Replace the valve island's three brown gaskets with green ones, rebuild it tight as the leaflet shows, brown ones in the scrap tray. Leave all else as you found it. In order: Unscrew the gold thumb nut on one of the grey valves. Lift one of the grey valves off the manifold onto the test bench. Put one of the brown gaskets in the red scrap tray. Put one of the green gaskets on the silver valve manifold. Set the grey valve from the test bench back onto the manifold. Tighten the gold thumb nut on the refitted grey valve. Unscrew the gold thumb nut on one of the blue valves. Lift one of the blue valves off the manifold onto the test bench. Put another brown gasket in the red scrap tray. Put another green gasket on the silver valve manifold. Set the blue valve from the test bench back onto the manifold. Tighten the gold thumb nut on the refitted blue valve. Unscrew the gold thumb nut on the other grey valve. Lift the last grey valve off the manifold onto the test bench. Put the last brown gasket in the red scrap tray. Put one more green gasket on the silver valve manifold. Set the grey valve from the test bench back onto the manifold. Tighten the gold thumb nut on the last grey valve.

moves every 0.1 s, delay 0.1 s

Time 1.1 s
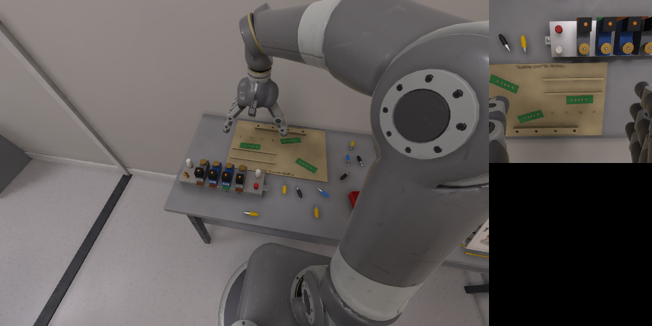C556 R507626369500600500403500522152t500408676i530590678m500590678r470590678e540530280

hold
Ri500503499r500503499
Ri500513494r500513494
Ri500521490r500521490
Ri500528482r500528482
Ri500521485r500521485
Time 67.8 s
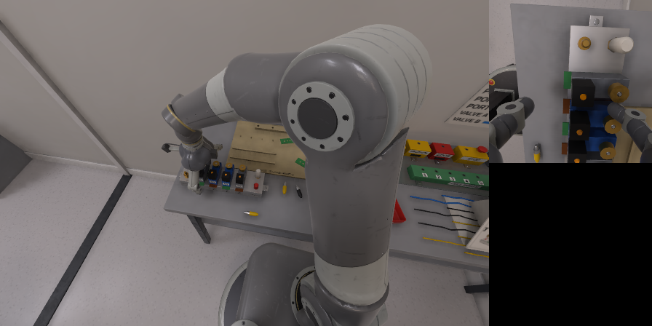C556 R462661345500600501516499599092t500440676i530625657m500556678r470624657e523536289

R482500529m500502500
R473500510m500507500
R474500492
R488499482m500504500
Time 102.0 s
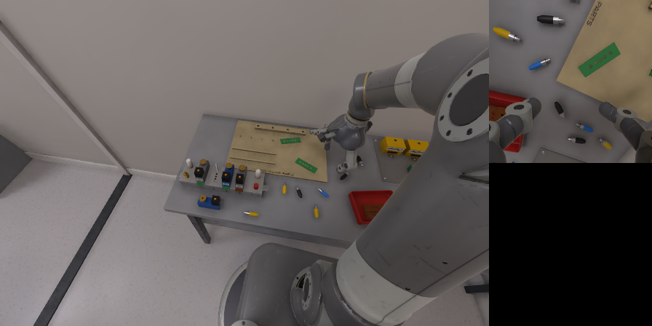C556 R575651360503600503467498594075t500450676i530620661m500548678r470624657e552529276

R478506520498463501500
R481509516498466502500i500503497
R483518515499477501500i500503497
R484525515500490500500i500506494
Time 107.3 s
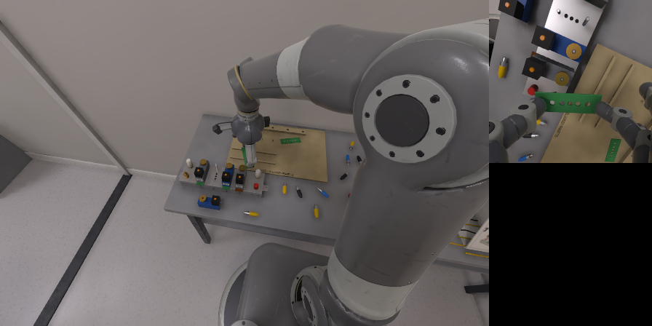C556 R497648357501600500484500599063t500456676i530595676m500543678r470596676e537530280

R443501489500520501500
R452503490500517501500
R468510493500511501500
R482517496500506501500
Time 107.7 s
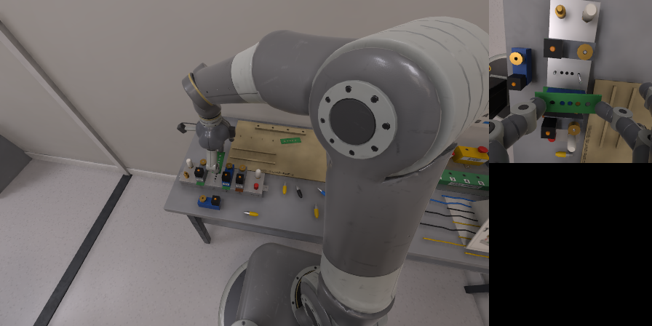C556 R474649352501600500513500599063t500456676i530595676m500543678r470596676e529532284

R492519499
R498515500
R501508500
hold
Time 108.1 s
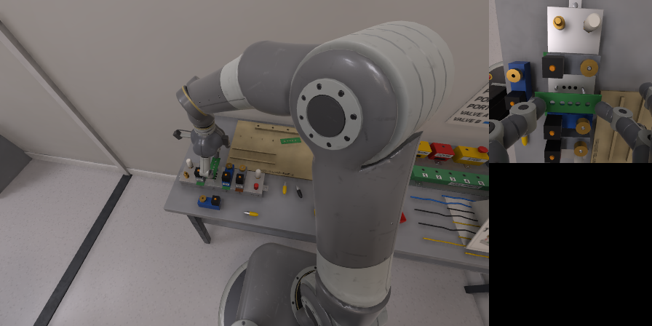C556 R470656351500600500516500599063t500456676i530595676m500543678r470596676e525535288

hold
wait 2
R500501499
R500502499500501500500
R500503499
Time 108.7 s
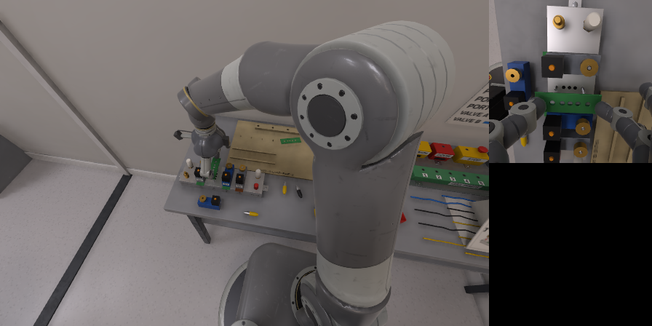C556 R470656351500600500516500599063t500456676i530595676m500543678r470596676e525535288

R500504499
R500505499
R500505500
R500504500
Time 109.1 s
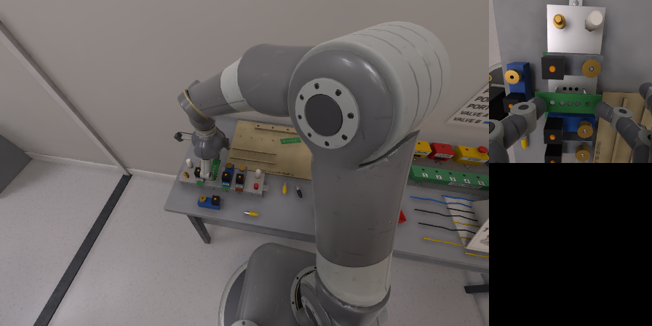C556 R470658351500600500517500599063t500456676i530595676m500543678r470596676e525535289

R500502500
hold
hold
R501505500
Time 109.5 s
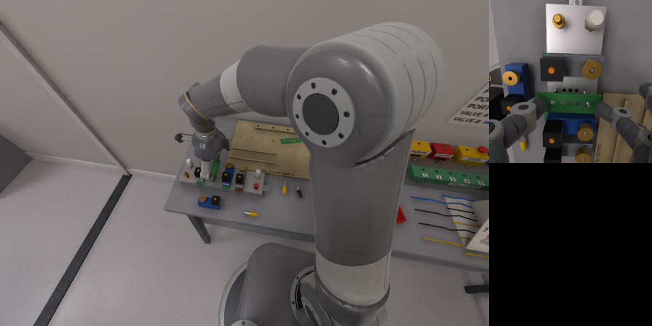C556 R470659351500600500517500599063t500456676i530595676m500543678r470596676e525535289

R501510500
R500516500
R500519500
R500517500
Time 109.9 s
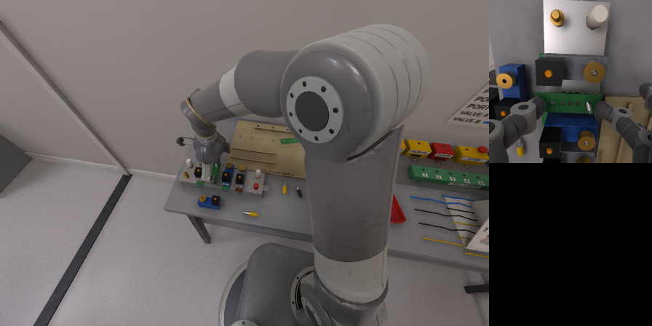C556 R470665351500600500517500599063t500456676i530595676m500543678r470596676e524536291

R500514500
R500510500
R500508499
hold
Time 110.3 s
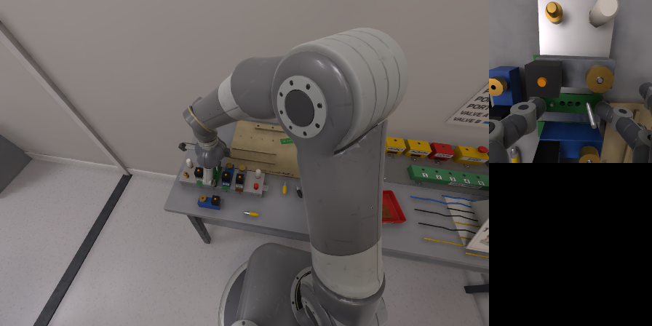C556 R470671351500600500517500599063t500456676i530595676m500543678r470596676e522538295

R500501500
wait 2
Rt500510498r500499500
Rt500504499i500508496m500491498r500507496
Rt500494500i500517491m500504500r500517491
R500499500t500486500i500527483m500513500r500522487
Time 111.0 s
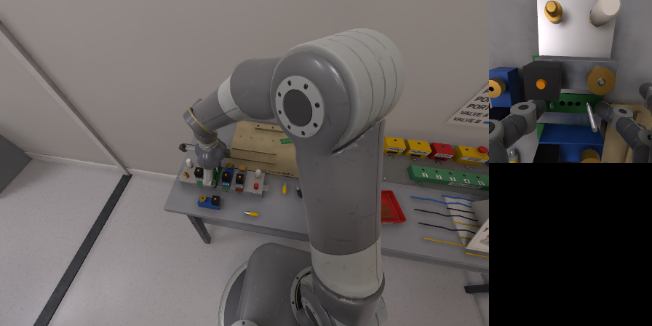C556 R470671351500600500517500599063t500456676i530596676m500542678r470596676e521539295

R500493500t500485500i500523484m500516500r500519488
R500485500t500489500i500513490m500512500r500511491
R500471500i500506495m500505500r500509492
R500461499r500505496
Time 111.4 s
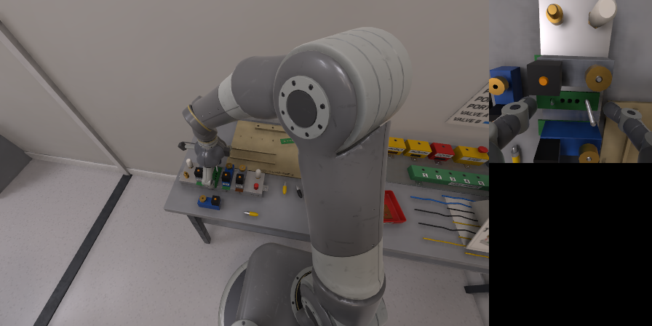C556 R470668351500600500517500599089t500443676i530622660m500556678r470619662e522538293

R500463497500498500500r500507494
R500471494500494499500r500505496
R498482491499485499500r500503497
R497492488499475500500r500501499
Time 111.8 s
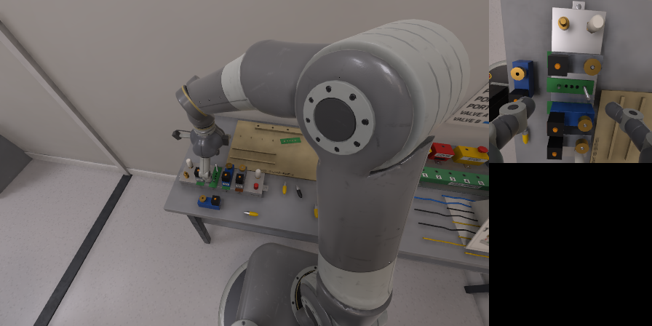C556 R470653350500600501513499599092t500442676i530625657m500557678r470624658e526533285

R497498484500467500500r500502498
R497499481500463500500
R496500479500462500500
R496501478499462499500
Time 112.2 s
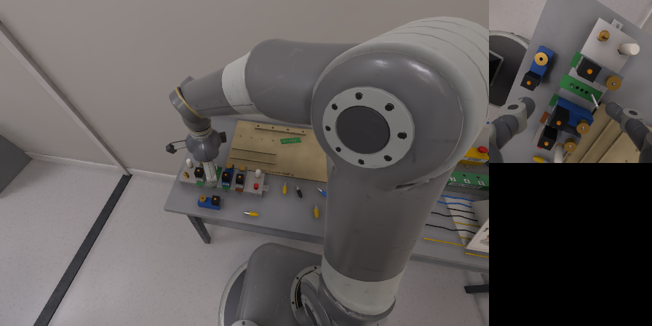C556 R469650343500600501465499594092t500442676i530625657m500557678r470623659e529531282

R496500479499462499500
R497501480500462500500
R497502482500463500500
R497505484499465500500
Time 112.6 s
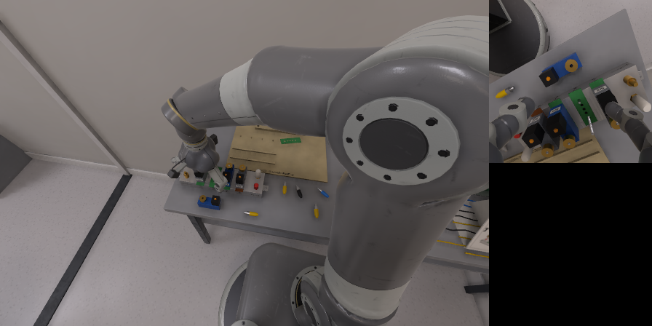C556 R467651333500600501419500558092t500442676i530625657m500557678r470623659e531530278

R498510486499472500500
R499514487500482500500
R499515491500491500500
R499514495
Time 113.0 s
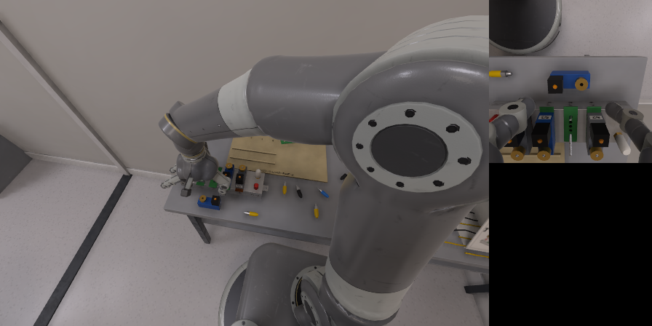C556 R466655327500600500402500519092t500442676i530625657m500557678r470623659e531530277

R500508499
hold
hold
R500500500
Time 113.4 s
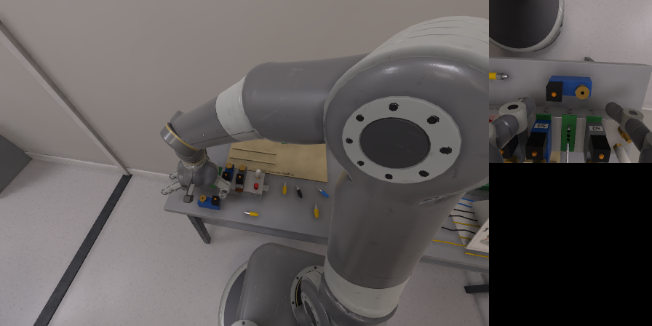C556 R466659326500600500401500516092t500442676i530625657m500557678r470623659e530530279

R500501500t500503500m500497500r500502498
R500505500t500502500i500499500m500496500
R500512500i500499500m500497500
R500522500t500502500i500499500m500495500r500502498
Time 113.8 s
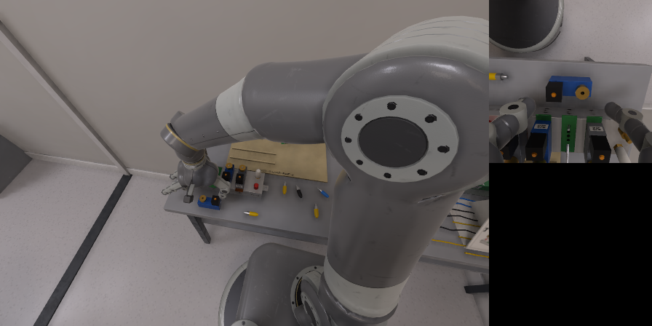C556 R466660326500600500401500516089t500443676i530624657m500555678r470622659e530531280

R500530500t500507500i500496504m500490500r500499500
R499531500t500501500i500501500m500497500r500503497
R499527500i500502499m500503500r500505496
R500519500r500505496
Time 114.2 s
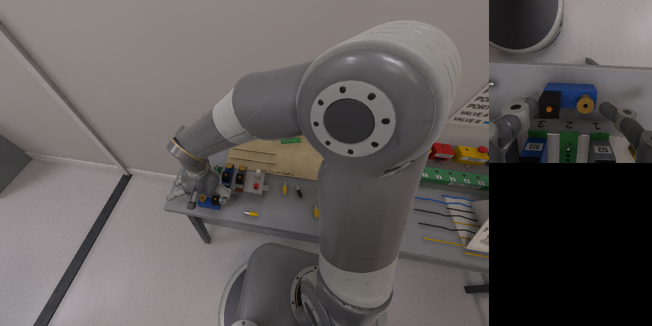C556 R466672326500600500401501516078t500446676i530622659m500548678r470619662e526534287

R501513500r500505496
R500506500
hold
R500500500
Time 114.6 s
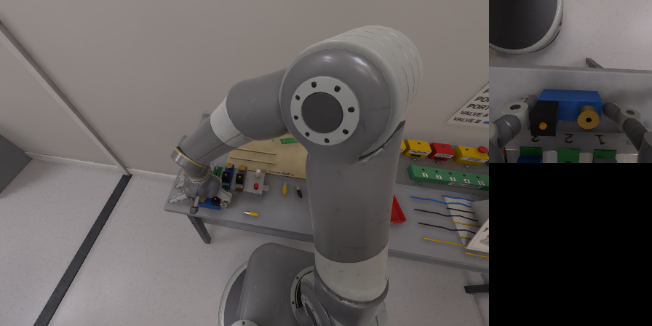C556 R466678326500600500401500517085t500445676i530625657m500553678r470624658e523536291

hold
Rt500504500m500496500
R500499500500499500500t500512500m500488500
Rt500504500i500499501m500494500r500499501
R500500500t500508499i500496504m500488498r500495504
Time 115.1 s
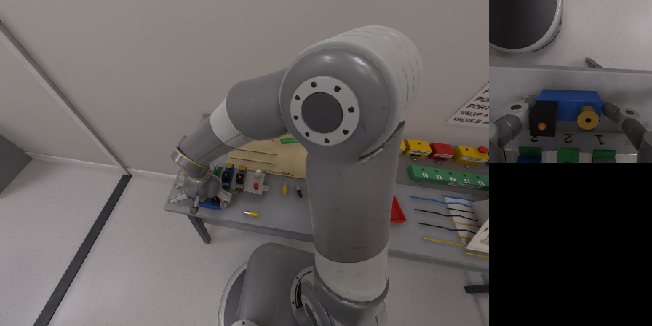C556 R466678326500600500401500516079t500447676i530625657m500550678r470625657e523536291

Rt500512498i500492507m500480496r500493506
Rt500514498i500491508m500478496r500493506
Rt500517498i500492507m500476496r500492506
Ri500491507r500492506
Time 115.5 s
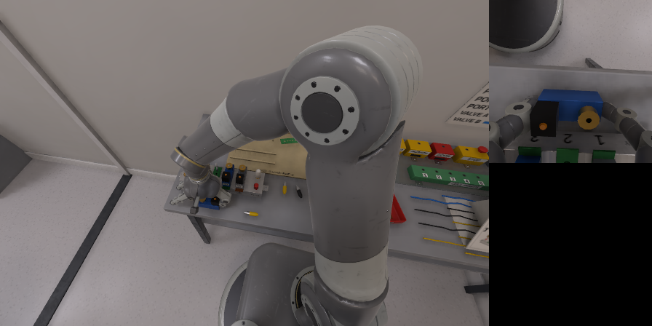C556 R466678326500600500401500516074t500450676i530619662m500547678r470619662e523536291

Ri500493505r500492506
Ri500495504r500492505
Rr500492505
hold
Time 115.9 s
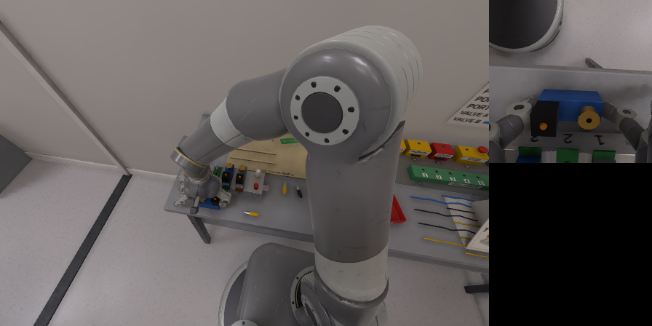C556 R466678326500600500401500516074t500450676i530609670m500547678r470610669e523536291

Rr500493504
R500498500i500499501r500494503
R500492500
R500484500r500496502
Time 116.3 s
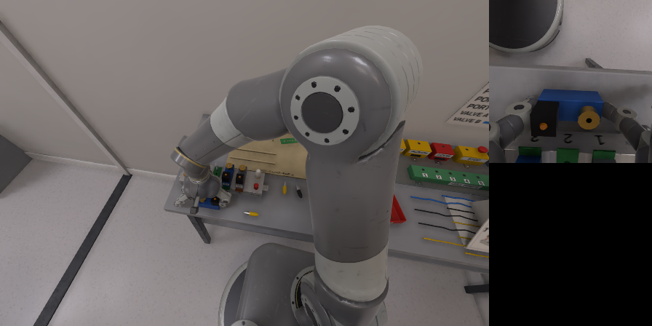C556 R466678326500600500401500516074t500450676i530608670m500547678r470602673e524536291

R500472500r500496502
R501461500
R501455501
R501456503500502500500
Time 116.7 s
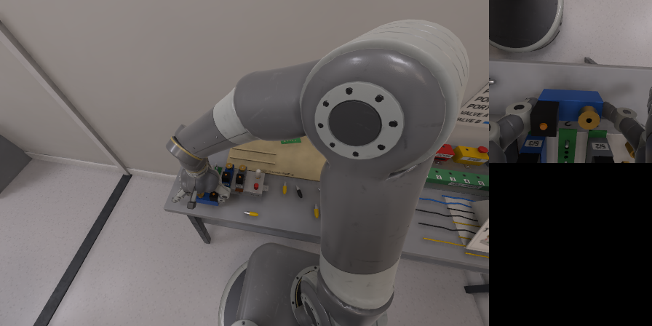C556 R466666326500600500401500515074t500450676i530606672m500547678r470597676e528532284

R501465509500508500500
R502476513499516500500
R503486515499524500500
R503492514499530499500
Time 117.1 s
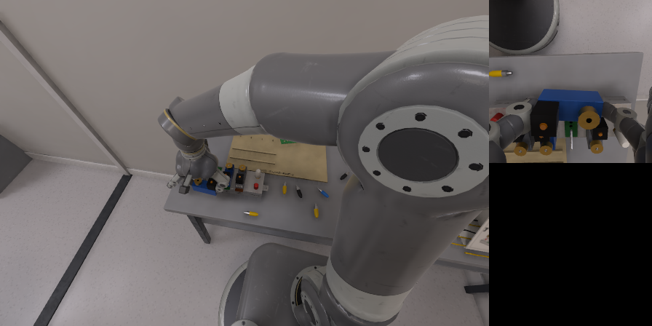C556 R466651329499600500404499528074t500450676i530606672m500547678r470596676e532529276

R503496514500532499500
R503498516500532500500
R504498517500532500500
R504498519500532500500
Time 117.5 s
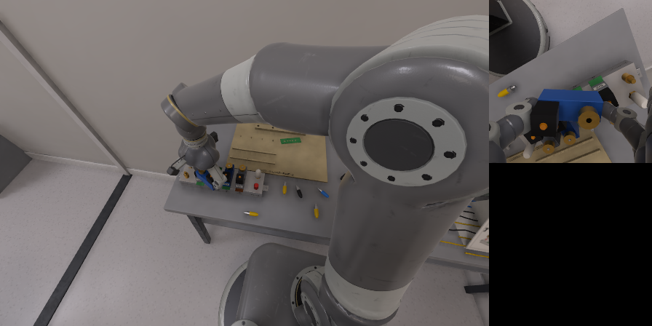C556 R468649336500600500428500570074t500450676i530606672m500547678r470596676e531530279

R504500519501532500500
R503500519501532500500
R503499517500532500500
R503500517500531500500
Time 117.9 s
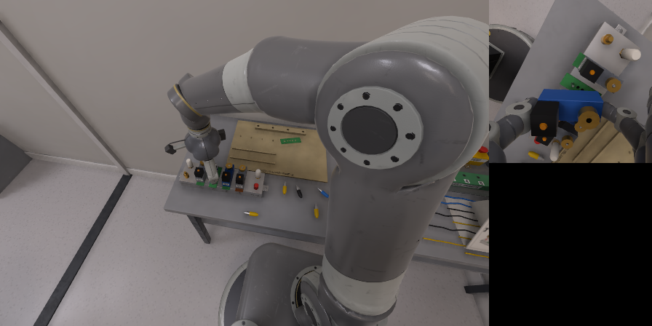C556 R469649344500600500471500596074t500450676i530606672m500547678r470596676e529532282

R503502514501527500500
R502503509501522500500
R501507506500512500500
R501510505
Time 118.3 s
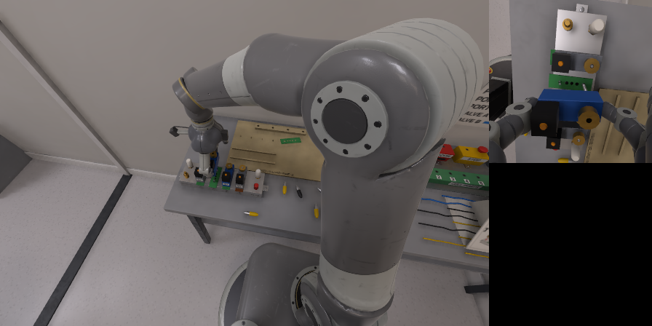C556 R470650350500600500513500599074t500450676i530606672m500547678r470596676e527533285

R501507503
hold
hold
hold
